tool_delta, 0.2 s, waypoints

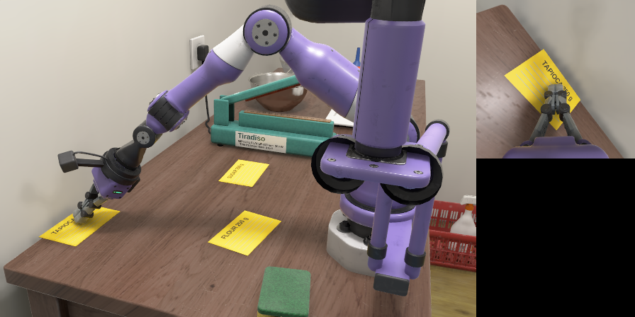R -272 418 731, -63 77 8, -46 -45 76, 0. Camera 436, 1 39 92, 100 -1 0

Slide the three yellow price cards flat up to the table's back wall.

R498501503499500500501
